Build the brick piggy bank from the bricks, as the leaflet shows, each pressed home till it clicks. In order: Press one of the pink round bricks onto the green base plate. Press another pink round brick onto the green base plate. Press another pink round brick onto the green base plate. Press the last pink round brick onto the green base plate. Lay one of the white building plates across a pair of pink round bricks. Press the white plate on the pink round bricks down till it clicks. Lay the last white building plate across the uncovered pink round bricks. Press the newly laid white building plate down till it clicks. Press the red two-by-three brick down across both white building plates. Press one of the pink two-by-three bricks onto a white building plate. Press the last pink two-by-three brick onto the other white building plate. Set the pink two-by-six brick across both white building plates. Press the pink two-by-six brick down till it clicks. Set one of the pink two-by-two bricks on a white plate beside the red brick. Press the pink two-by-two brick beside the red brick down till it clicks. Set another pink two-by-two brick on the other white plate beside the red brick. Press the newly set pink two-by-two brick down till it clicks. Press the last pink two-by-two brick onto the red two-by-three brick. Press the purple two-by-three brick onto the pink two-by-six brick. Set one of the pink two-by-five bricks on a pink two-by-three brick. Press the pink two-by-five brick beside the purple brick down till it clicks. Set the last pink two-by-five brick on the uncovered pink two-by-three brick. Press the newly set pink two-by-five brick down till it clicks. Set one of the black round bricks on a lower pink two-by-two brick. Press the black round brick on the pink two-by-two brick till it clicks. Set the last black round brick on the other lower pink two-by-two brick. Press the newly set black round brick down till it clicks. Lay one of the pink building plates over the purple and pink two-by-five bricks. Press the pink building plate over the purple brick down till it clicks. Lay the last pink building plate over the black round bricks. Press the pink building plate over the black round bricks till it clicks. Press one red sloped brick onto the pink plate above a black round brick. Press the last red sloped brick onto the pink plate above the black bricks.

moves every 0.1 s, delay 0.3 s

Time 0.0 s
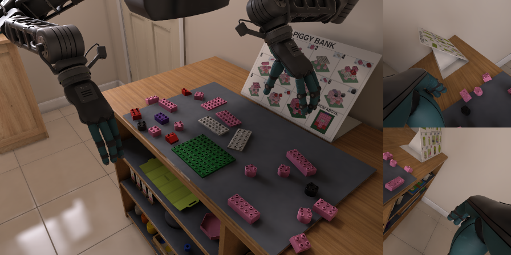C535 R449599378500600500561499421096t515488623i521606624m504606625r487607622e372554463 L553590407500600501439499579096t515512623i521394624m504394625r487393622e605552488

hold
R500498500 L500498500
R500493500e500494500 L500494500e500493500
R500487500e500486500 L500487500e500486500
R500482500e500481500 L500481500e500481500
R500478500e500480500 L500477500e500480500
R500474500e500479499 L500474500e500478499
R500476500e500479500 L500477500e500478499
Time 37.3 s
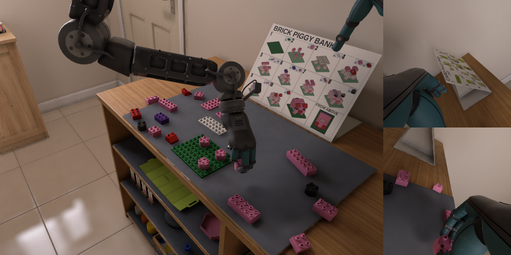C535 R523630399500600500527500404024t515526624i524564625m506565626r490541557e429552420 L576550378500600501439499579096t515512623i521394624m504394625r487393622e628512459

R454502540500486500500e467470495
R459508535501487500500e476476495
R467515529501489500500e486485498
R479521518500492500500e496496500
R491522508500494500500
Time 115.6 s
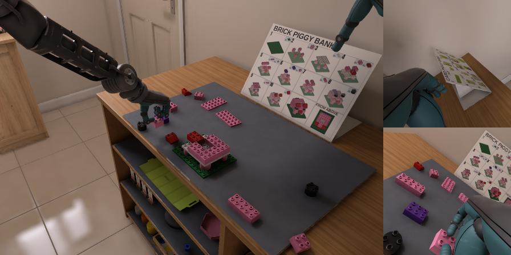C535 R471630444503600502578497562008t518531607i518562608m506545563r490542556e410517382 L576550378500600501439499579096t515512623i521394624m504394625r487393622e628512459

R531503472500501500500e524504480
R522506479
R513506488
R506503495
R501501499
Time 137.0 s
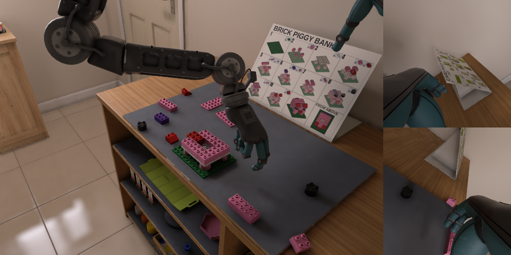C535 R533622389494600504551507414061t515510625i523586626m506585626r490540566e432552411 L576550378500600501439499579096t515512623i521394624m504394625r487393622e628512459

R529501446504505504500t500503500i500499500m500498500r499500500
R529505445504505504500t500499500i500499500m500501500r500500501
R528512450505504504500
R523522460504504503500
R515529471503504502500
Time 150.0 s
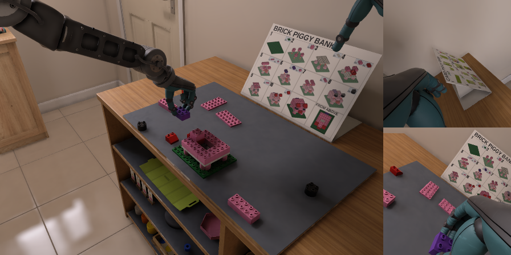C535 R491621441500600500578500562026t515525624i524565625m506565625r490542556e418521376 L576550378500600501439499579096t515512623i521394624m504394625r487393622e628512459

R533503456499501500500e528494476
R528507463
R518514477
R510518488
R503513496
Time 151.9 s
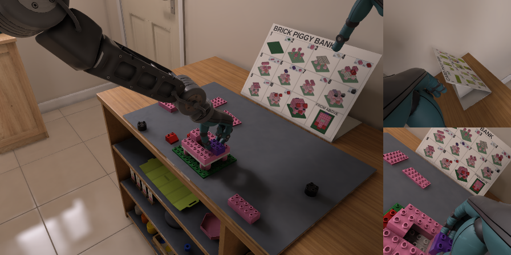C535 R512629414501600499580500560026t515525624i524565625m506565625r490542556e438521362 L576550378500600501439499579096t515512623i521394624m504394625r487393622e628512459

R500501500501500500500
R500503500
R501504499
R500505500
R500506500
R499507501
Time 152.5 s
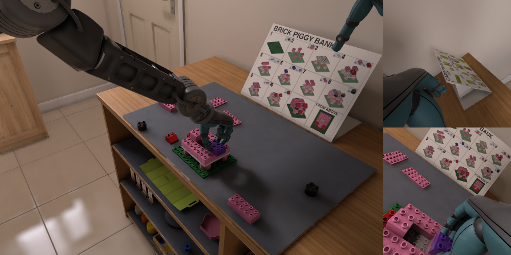C535 R512629414501600500580500560026t515525624i524565625m506565625r490542556e439521362 L576550378500600501439499579096t515512623i521394624m504394625r487393622e628512459

R499507501
R499506500
hold
hold
R499503500t501515497i499494499m500493498
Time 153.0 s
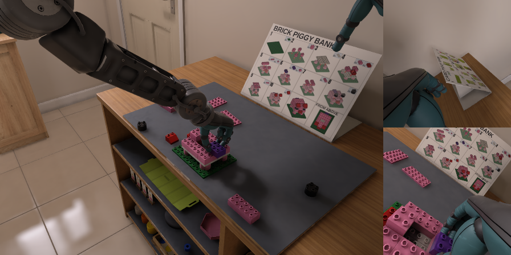C535 R512631414501600500580499560025t515524624i524565625m506565625r490542556e439522362 L576550378500600501439499579096t515512623i521394624m504394625r487393622e628512459

R499500500t500501500i500499500m500499500
R499500500t500498500i500502500m500502500
R499499500t500496500i500504500m500504500
R500496500t500491500i500511500m500511500r500499502
R501493499t500486500i500517500m500518499r500499505
R503488492t500490500i500512500m500513500r500498506
R505486482t500496500m500506500r500499506
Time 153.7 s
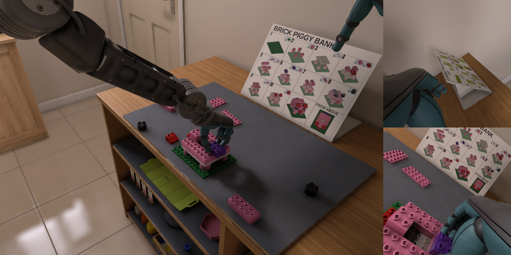C535 R512630413500600500580500560033t515521624i524569625m506569626r490542556e439521362 L576550378500600501439499579096t515512623i521394624m504394625r487393622e628512459

R510490469r500500505
R513496462500499500500r500500503
R511499468
R506500480r500500501
R503501490
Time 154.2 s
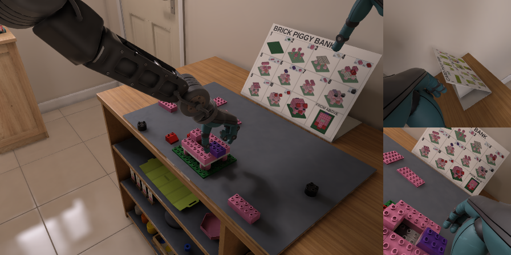C535 R516625404501600500580499560058t515510624i524583625m507584625r490540565e446511354 L576550378500600501439499579096t515512623i521394624m504394625r487393622e628512459

R504501491
R504501489
R504500489
R503500489
R504500488e516491496
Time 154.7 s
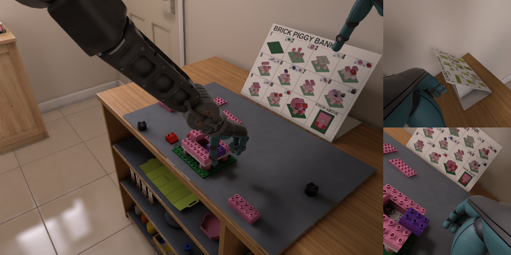C535 R519625394501600500579499561058t515510624i524583625m507584625r490540566e457505349 L576550378500600501439499579096t515512623i521394624m504394625r487393622e628512459

R504500488e509494498
R504501488e504497499
R505502484e504498499
R507502480e506498499
R507502478500499500500e508498499
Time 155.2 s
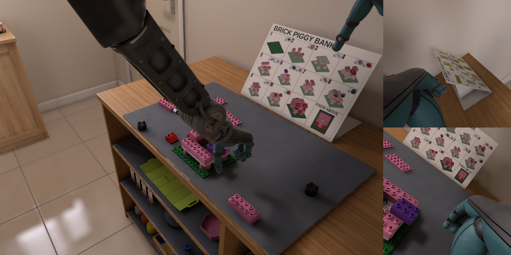C535 R521624389501600500579499561058t515510624i524583625m507584625r490540566e463501347 L576550378500600501439499579096t515512623i521394624m504394625r487393622e628512459

R507503478e509498499
R508510478e510505501
R509518477e513513503
R507522483e511519505
R503522491e505521506
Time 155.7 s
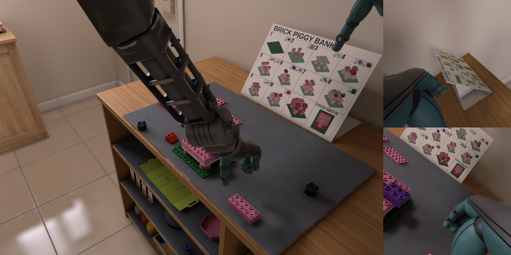C535 R524626378501600500579499562058t515510624i524583625m507584625r490540566e466500347 L576550378500600501439499579096t515512623i521394624m504394625r487393622e628512459

R500515497500500500500e501515505
R500507500
hold
R500500500500500500500
hold
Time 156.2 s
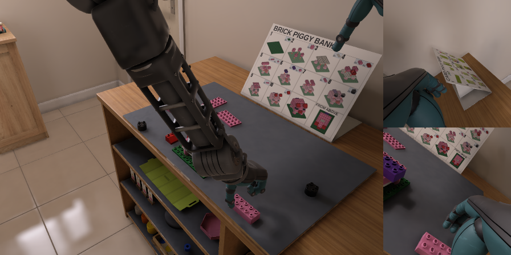C535 R527636371501600501578499562058t515510624i524583625m507584625r490540566e471508350 L576550378500600501439499579096t515512623i521394624m504394625r487393622e628512459

Rt500502500i500498500m500497500
R500504500t500505500i500495500m500495500
R500510501499501501500m500495500
R501513502t500504500i500495500m500495500
R501513501500500500500t500504500i500495500m500495500
R500510500t500504500i500495500m500495500
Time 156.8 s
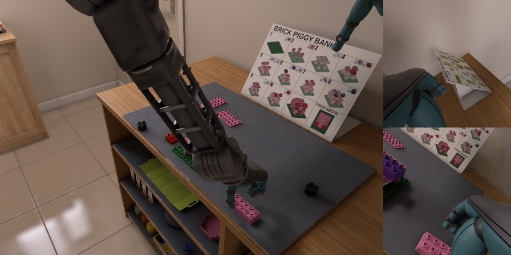C535 R527637371500600500579499562052t515513625i524580626m506580626r490540566e471510350 L576550378500600501439499579096t515512623i521394624m504394625r487393622e628512459

R500506500t500504500i500495500m500495500
R500503500t500504500i500495500m500495500
Rt500504500i500495500m500495500
Rt500505500i500494500m500495500
Rt500505500i500494500m500494500
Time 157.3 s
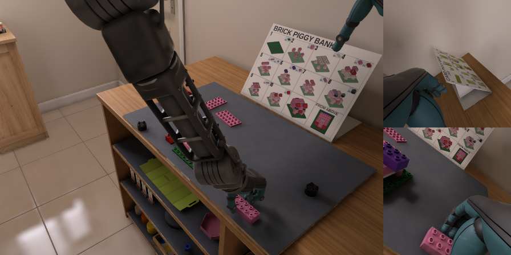C535 R527642371500600500579500562038t515519625i524572626m506572626r490540566e473514352 L576550378500600501439499579096t515512623i521394624m504394625r487393622e628512459

Rt500505500i500494500m500494500
Rt500503499i500498499m500498499
Rt501515496i499494498m499495497r500500498
Rt502526492i498489496m499490495r500500497
R500498500t503529490i498486495m499487494r500500497
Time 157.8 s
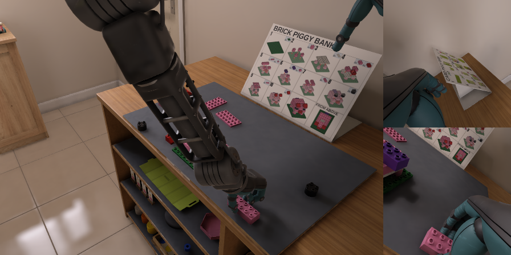C535 R527643371500600500579500562028t515522625i524566626m507566626r490540566e472514352 L576550378500600501439499579096t515512623i521394624m504394625r487393622e628512459

R500494500t503528491r500500497
R500484500t503528491i498485496m500486495r500500497
R499474502r500500497
R498465509r500500497
R495459519
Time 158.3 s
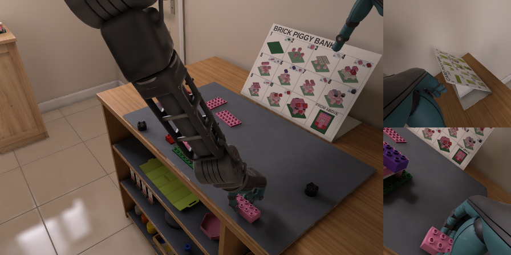C535 R527639371500600500579500562026t515525624i524565625m506566625r490540561e472511351 L576550378500600501439499579096t515512623i521394624m504394625r487393622e628512459

R492463532500501500500r500501497
R489473544
R487484553
R487493555r500501499e487512504
R487498556501501500500e490519506
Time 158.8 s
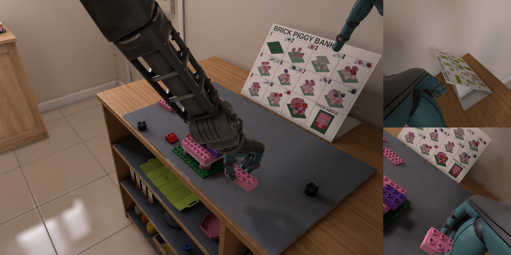C535 R524621385500600500579500561026t515524624i524565626m507565625r490541557e464497347 L576550378500600501439499579096t515512623i521394624m504394625r487393622e628512459

R487500556
R488500551
R490501544e489525510
R493506532e487526512
R495512520e488523512
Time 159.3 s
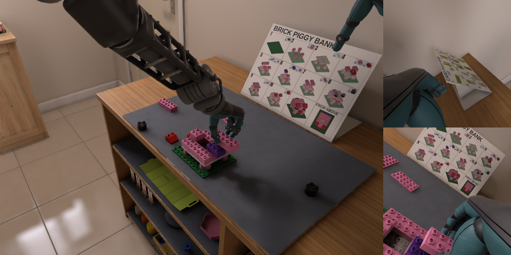C535 R516619414500600500580500560026t515524624i524565626m507565625r490542556e458507350 L576550378500600501439499579096t515512623i521394624m504394625r487393622e628512459

R497511509e492515508
Re496506504
hold
hold
R501501502501501500500
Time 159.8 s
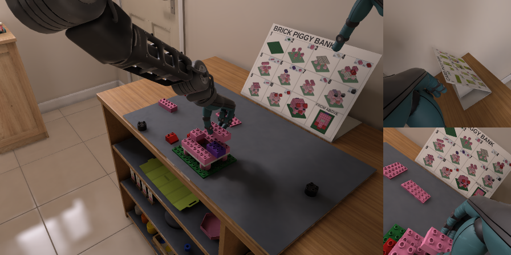C535 R514623424500600500580500560026t515524624i524565626m507565625r490542556e453517355 L576550378500600501439499579096t515512623i521394624m504394625r487393622e628512459

R501502503502502501500
R501509502
R501515500
R500513500
R500507501
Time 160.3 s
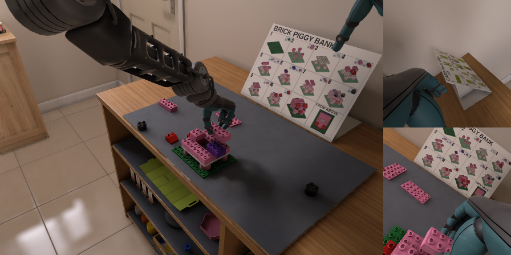C535 R514625425499600502581500559026t515524624i524565626m507565625r490542556e453518355 L576550378500600501439499579096t515512623i521394624m504394625r487393622e628512459

R500502500
hold
hold
R500501499
R499502499
hold
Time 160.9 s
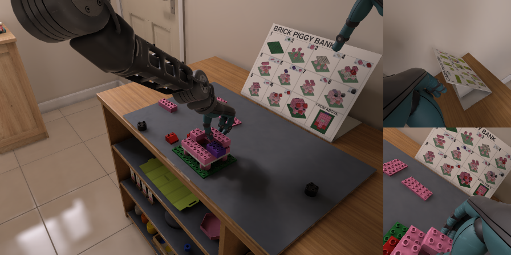C535 R514629425499600502581500559026t515524624i524565626m507565625r490542556e453521357 L576550378500600501439499579096t515512623i521394624m504394625r487393622e628512459

R500501500
R500502500
R500503500
R500504500
R500505500
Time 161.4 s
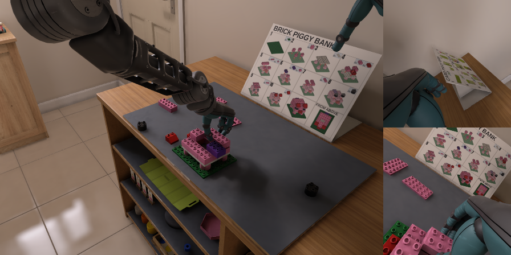C535 R514630425499600502581499559026t515524624i524565626m507565625r490542556e453521357 L576550378500600501439499579096t515512623i521394624m504394625r487393622e628512459

hold
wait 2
R499502500t502515497i499493498m499494498
R499500500t500499500i500499500m500499500
R499500500t500498500i500502500m500502500
R499499500t500496500i500504500m500504500
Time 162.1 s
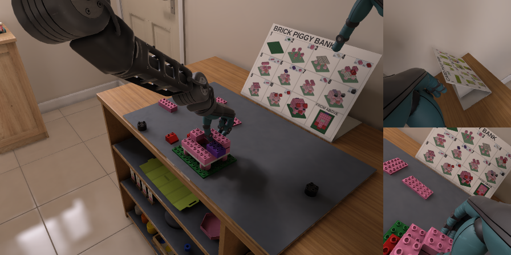C535 R514630425499600502581499559026t515524624i524565626m507565625r490542556e453522357 L576550378500600501439499579096t515512623i521394624m504394625r487393622e628512459

R499496500t500491500i500512500m500511500r500499502e503496497
R500493500t500480500i500524499m500523499r500499505
R501488499m500521500r500498506
R500485500t500490500m500512500r500499506
R503487502i500503500r500499505
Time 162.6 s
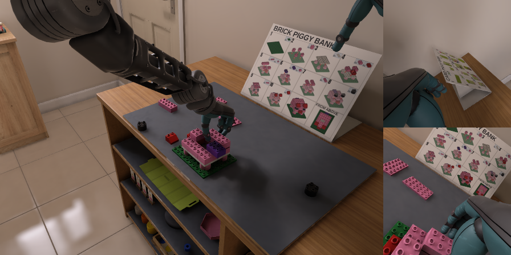C535 R514629425499600502581500559043t515516625i524575626m506574626r490542557e454521357 L576550378500600501439499579096t515512623i521394624m504394625r487393622e628512459

R509491504500500498500r500500503
R515495508501499497500
R520498512502499496500r500500501
R519502511502499496500
R513505507
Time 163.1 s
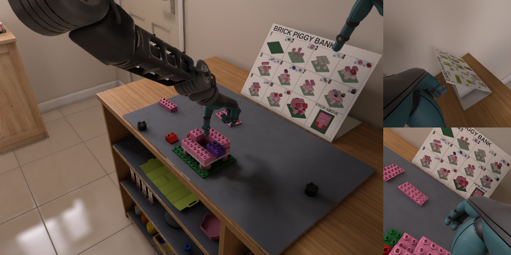C535 R517622426501600502581497559074t515502625i524591625m507591626r490540565e455518355 L576550378500600501439499579096t515512623i521394624m504394625r487393622e628512459

R506508503500500499500
R502511500
R499514500
R500515499
R499518498
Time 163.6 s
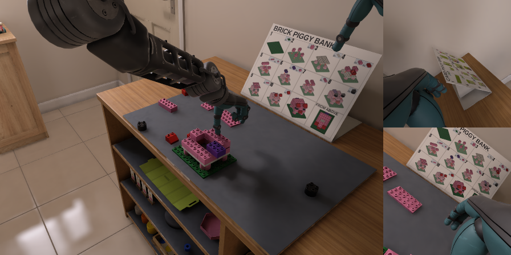C535 R524626430505600504580493560073t515503625i524591625m507591626r490540566e458524357 L576550378500600501439499579096t515512623i521394624m504394625r487393622e628512459

R498519498t501500500
R498519498
hold
Rt503501501
hold
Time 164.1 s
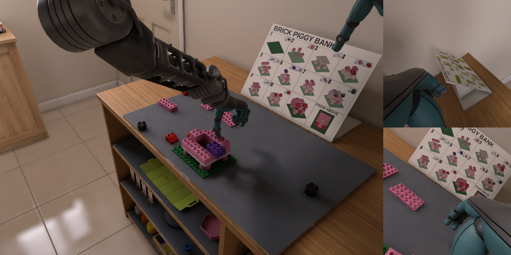C535 R524627431502600502580497560074t513502623i524591625m507591626r490540566e462525358 L576550378500600501439499579096t515512623i521394624m504394625r487393622e628512459

hold
R499504498t502507501i500495500m500495500
R499492499
R500486501i500495500m500495500
R499486504i500499500m500499500
